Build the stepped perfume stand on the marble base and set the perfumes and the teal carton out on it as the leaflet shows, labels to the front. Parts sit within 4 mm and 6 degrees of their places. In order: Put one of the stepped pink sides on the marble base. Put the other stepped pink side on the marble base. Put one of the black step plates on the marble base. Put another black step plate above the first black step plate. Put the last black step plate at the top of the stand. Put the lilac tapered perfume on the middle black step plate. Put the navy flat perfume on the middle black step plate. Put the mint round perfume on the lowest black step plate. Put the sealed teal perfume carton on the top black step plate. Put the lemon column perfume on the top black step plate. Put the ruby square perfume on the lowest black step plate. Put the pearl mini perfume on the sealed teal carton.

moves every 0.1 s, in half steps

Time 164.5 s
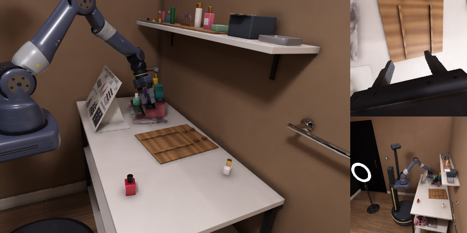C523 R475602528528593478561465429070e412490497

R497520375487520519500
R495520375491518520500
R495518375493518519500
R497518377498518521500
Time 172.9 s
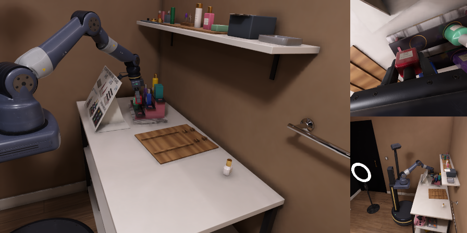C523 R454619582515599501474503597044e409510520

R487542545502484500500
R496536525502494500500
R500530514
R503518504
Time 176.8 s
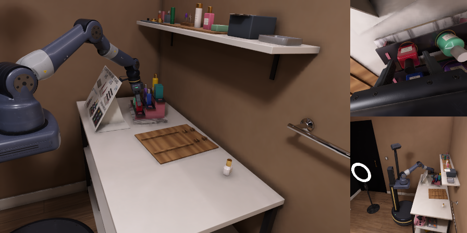C523 R453623588515599502471502596064e409517524

R491450495
R495470497
R499486496
hold
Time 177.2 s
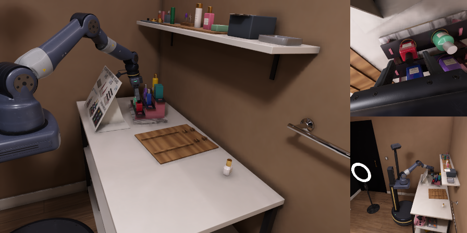C523 R452616588515599502471502596064e407512522

hold
hold
R504484485502506500506
R513472469504514499500
R527468443506524499500
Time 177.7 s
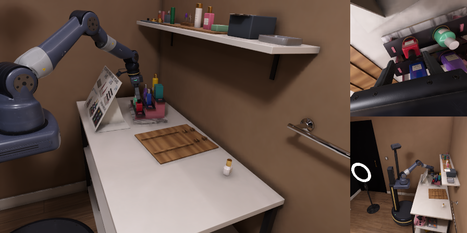C523 R453613585515599503476501597064e408509520

R535474421508530499500
R542482405510536498500
R545492397510538500500
R547502394510538500500
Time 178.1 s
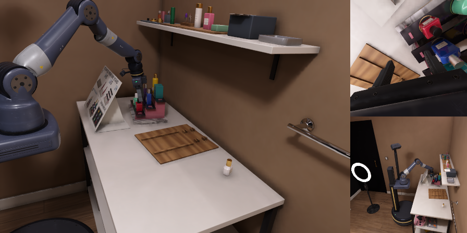C523 R462609566517598505501494600070e411498508

R547508396510538500500
R545518397510540500500
R543526399510538500500
R541532410511534502500
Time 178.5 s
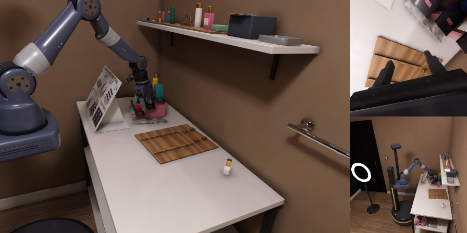C523 R472613544519598508530486595070e417494498

R537534421511532502500
R524530441508524501500
R514520461504516499500
R507510481502508500500
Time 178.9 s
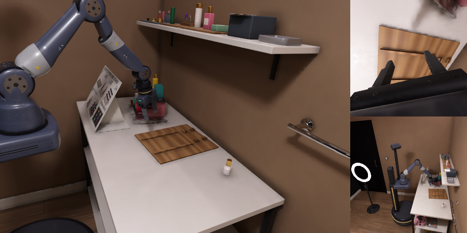C523 R478619531520598511547481586070e423495493

hold
hold
R498498500
hold
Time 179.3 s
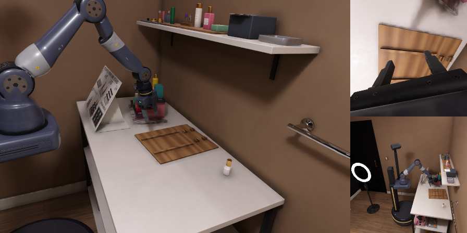C523 R478620530520597511548481586070e423496492

hold
hold
R498498500
hold
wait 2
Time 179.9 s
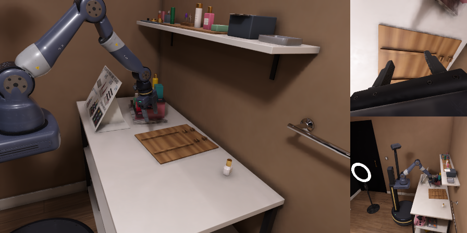C523 R478620531520597511548481586070e423496493

B499499501
B497497504
B494493508
B490489513
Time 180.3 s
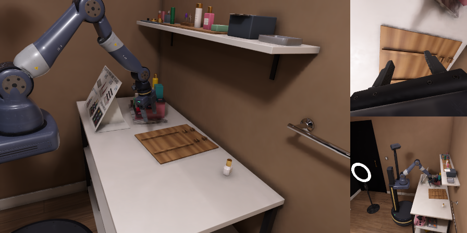C523 R476620530519597511546481587070e422495491

B486485518
B483481522
B480478526
R500500498 B477474530
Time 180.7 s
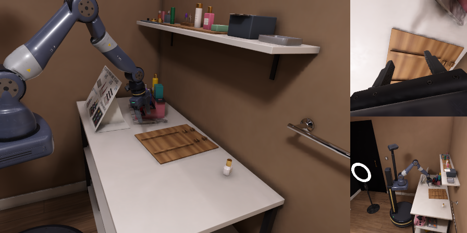C523 R469620527519597512540481590070e418495485

B474471534
B471467538
B468464542
B466461546
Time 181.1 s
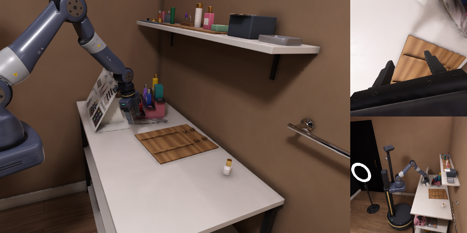C523 R457620520517597514529481594070e412496473

B464458549
B462455552
B459453554
B458451557
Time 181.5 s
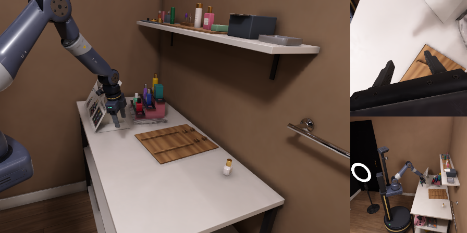C523 R442620509515597517514481597070e405496456

B457449559
B455447560
B454446562
B453444564
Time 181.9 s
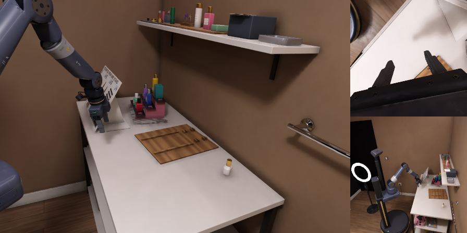C523 R427620494511597519496481598070e401496435

B453444564
B452443565
B452443566
B453443565
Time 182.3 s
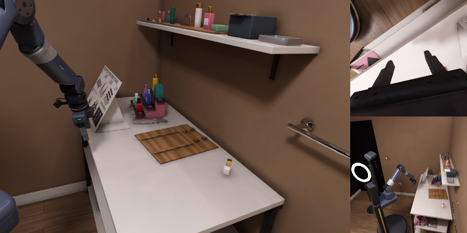C523 R415620474507597521476481595070e401496412

B453443564
B452443565
B453444564
B454445563
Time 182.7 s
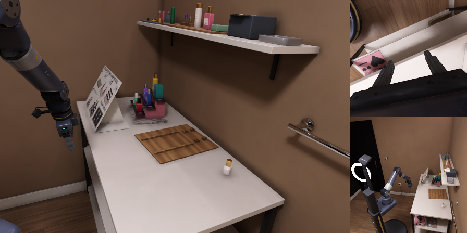C523 R407620454503597522458481589070e406496389

B455447561
B456449559
B458450557
B460452555
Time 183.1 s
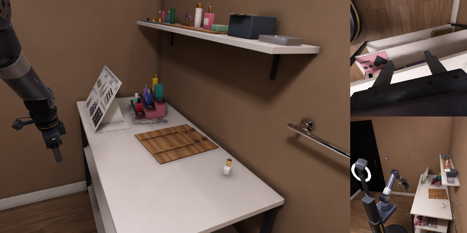C523 R404620434499597522443481580070e413496370

B462455552
B463458549
B466461546
B468464543
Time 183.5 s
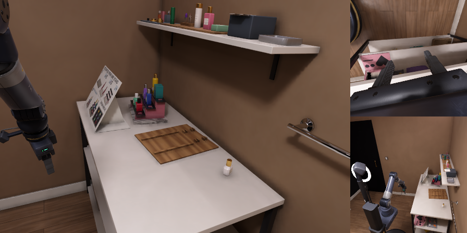C523 R404620417496597522432481571070e423496355

B471467538
B473470535
B476473531
B480477527
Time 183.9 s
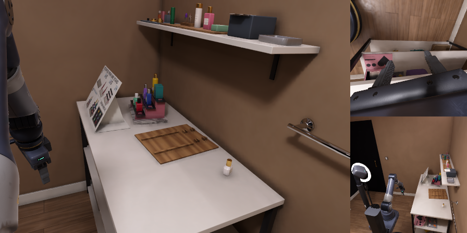C523 R405620405493597521425481564070e431496345

B483481522
B486485518
B489489514
B493492509
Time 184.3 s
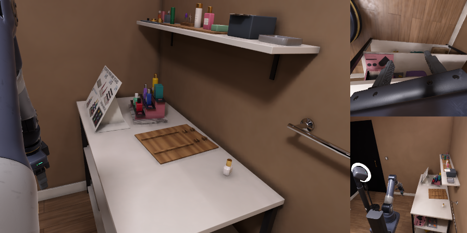C523 R406620400492597521422481560070e435496340

B497496504
B499495501
B499485500
B499470500
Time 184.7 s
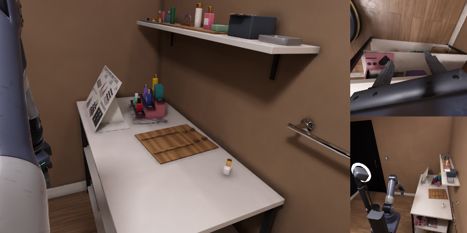C523 R409620401493597521422481560070e438496340

B498457500
B497448500
B497443501
B497442501
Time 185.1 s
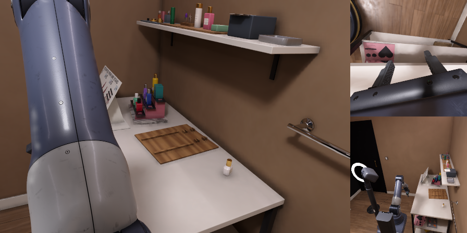C523 R431620411492597521422481560070e458496350

B497445500
B497451500
B498463500
B499477500
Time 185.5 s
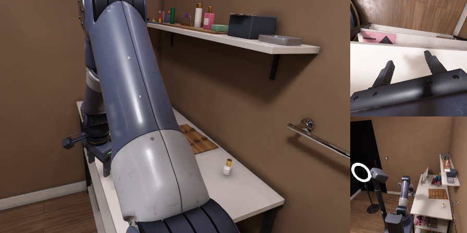C523 R448620419492597521422481560070e477496358

B500490500
hold
hold
hold
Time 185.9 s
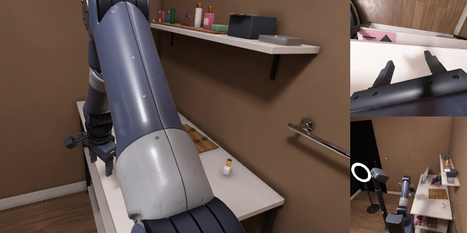C523 R449620419492597521422481560070e479496359

hold
R523498505501508502500
R549496514500518506500
R579494523499528511500
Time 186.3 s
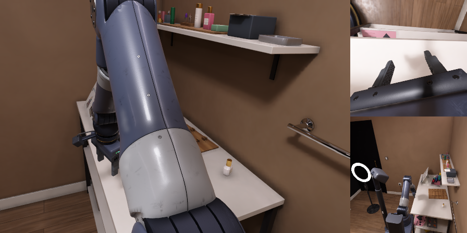C523 R455620422491597522428479566070e482495360

R600494529498536513500
R614494534499540515500
R619496535497542516500
R621496536497544516500
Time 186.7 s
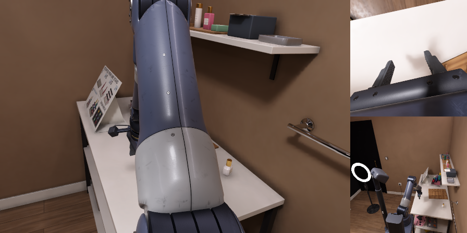C523 R480619429487596523455474585070e496494364

R621496536497544516500
R619496535495542518500
R621498534495542518500
R621498534495542516500
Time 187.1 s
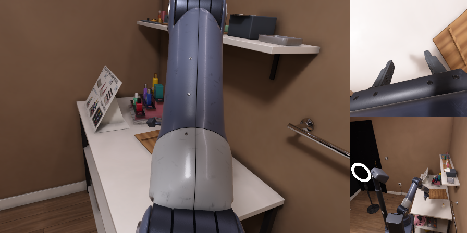C523 R505619437482595525488473596070e512496368

R619498537493542517500
R619498537494542519500
R621498534494542519500
R616500534491542518500
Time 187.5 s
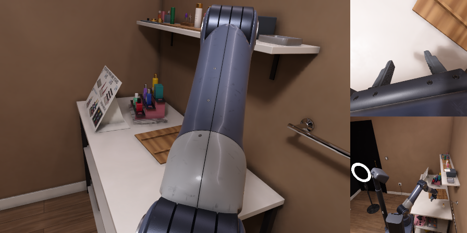C523 R531618445477594526522480595070e527502371

R619502535489542518500
R619510537489542518500
R616516534489542518500
R607528531489540518500
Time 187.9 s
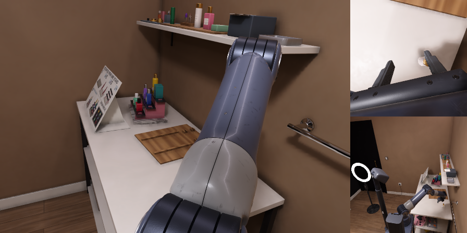C523 R556622453472593525553493584070e543515374

R593538527490534516500
R563540519493526511500
R535532512496518508500
R514516504
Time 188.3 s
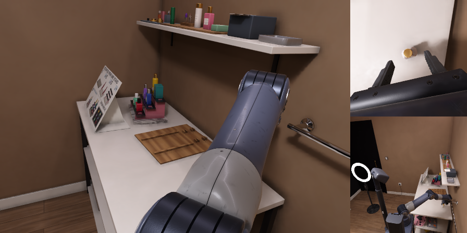C523 R568630457469592525567503574070e552532377

R502504499500502500500
R497498499
hold
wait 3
R497496499
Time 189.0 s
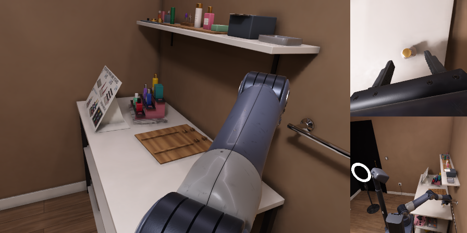C523 R568630457469592525567503574070e552533377

hold
hold
hold
R494514502500496500500
R490530508500492500500
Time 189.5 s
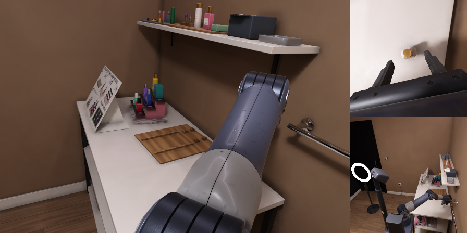C523 R568631458469592525567502575070e552534378

R486538509500492500500
R488538508502494499500
R491538505
R493538504
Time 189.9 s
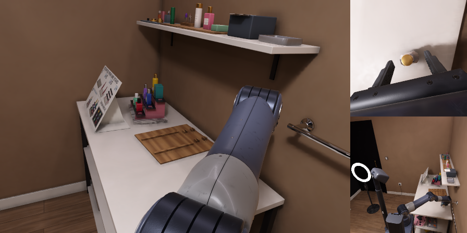C523 R565640459468592524563502578070e551542380

R493534504
R494528502
R496514501
hold
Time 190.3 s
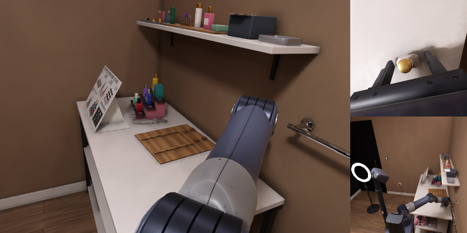C523 R564646460468592524563502577070e551548381

hold
R499498498
R499498498500500500460
R499498498500500500460
R499498498500500500460
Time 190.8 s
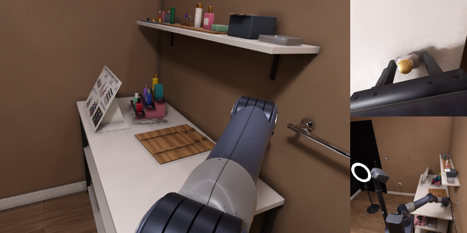C523 R564646460468592524563502577056e551548381

R499498498500500500460
R499498498500500500460
R499498498500500500460
R499494498500500500490
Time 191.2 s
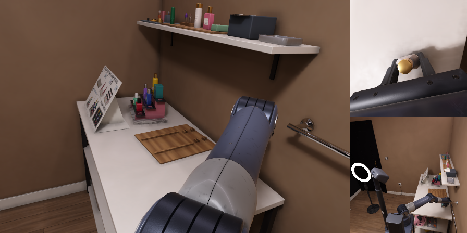C523 R564646460467592524563502577044e551548381

R499480498500500500490
R499462498500500500490
R499458498
R499460498
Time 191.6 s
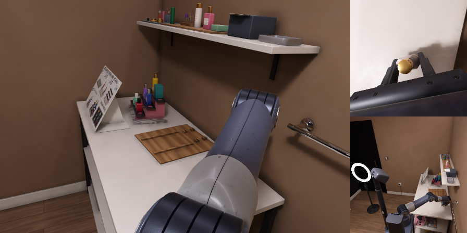C523 R564639460467592523563503577044e551543380

R499476498
R499490498
hold
hold
R484492495500502500500
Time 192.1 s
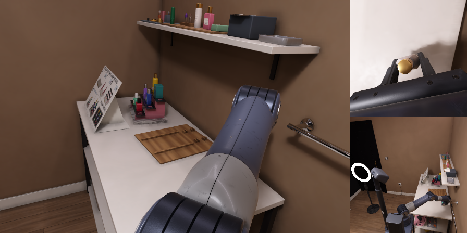C523 R564637461467592523563503577044e551541380

R463486491500504500500
R435478488500508500500
R410472483500510500500
R399466480500510500500
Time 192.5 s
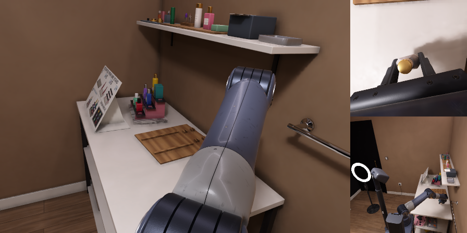C523 R551634458469592525567503574044e544528380

R403468481500510500500
R424476485500508500500
R450484489500506500500
R477490495
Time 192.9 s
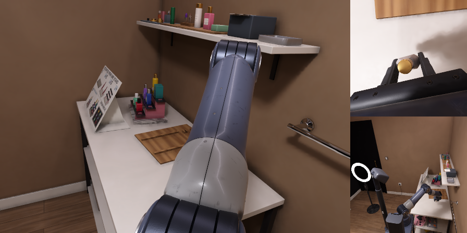C523 R536629455471592527572502570044e534517378

hold
hold
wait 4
R501498497
hold
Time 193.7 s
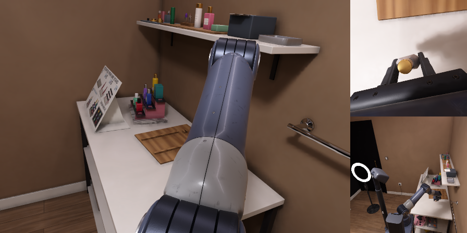C523 R534628455471592527572502569044e534516378

hold
hold
R499498498 B499503497
B497513488
B494526476
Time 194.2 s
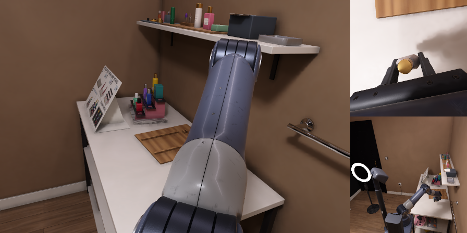C523 R536629453472592527574503568044e534516376

B492539464
B490549454
B488556447
B488559444
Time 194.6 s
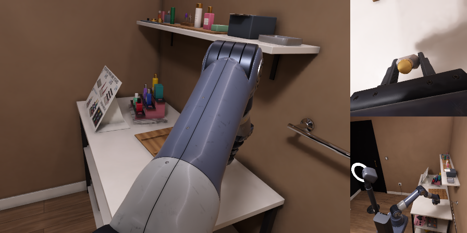C523 R542628434476592531583502556044e529516361

B488560443
B489556447
B490550453
B491541461
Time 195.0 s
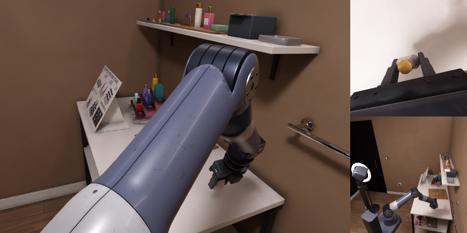C523 R545628414481592535590502543044e522516343

B493529472
B497515486
B500505495
B503503497
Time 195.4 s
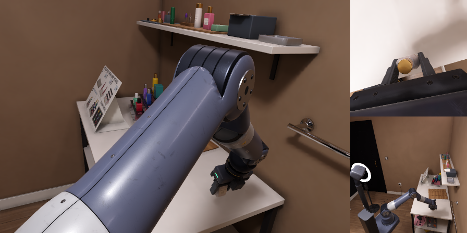C523 R546628409482592536592502539044e518516337

B506507494
B509513490
B512517487
B515521484
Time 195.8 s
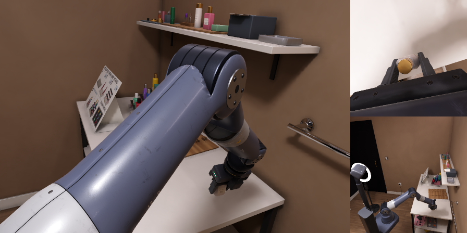C523 R544628410484592536593502536044e515516339

B518524481
B521528477
B524532474
B526535471
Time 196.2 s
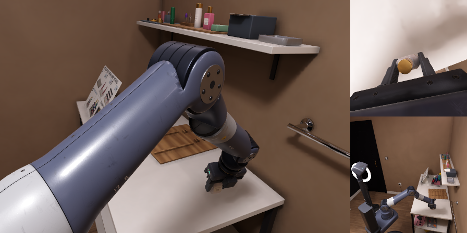C523 R542628413486592537595502530044e508516343

B529538469
B531541466
B534545464
B535547462
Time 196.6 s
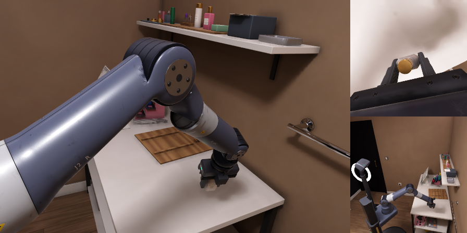C523 R538628416490592538598502520044e497516350

B537549460
B539551458
B541553457
B543555454
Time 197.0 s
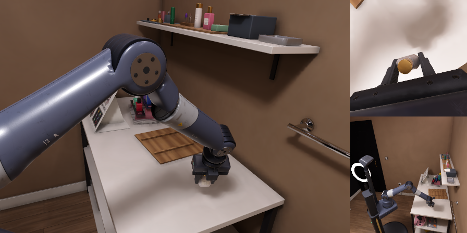C523 R533628421495592539600502507044e485516361

B543556454
B545558452
B545559452
B545559452
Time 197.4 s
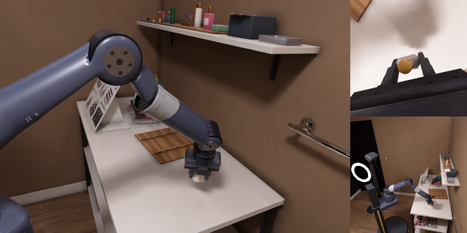C523 R529628427501592540600502492044e473516374

B546559451
B546559451
B546559451
B545558452
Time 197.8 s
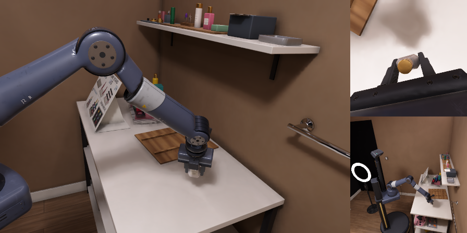C523 R526628434507592539597502478044e462516390

B545558452
B544557453
B543555454
B542554456
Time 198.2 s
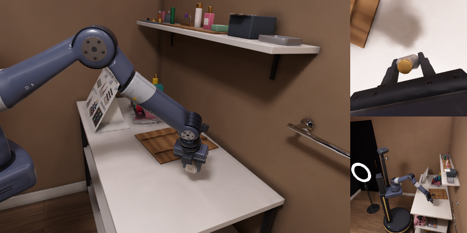C523 R524628440512592538593502464044e455516406

B540552458
B538550459
B536548460
B534545463
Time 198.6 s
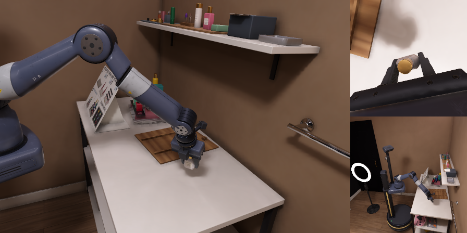C523 R523628446517592536588502453044e450516421

B532542466
B530539468
B527537470
B524533473
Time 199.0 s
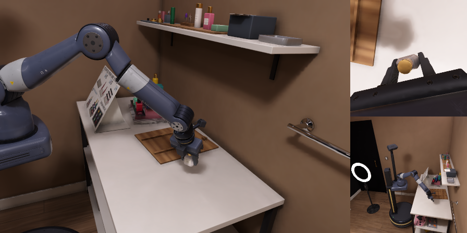C523 R523628451520592534583502445044e448516434

B522529476
B519526479
B516522482
B513518486
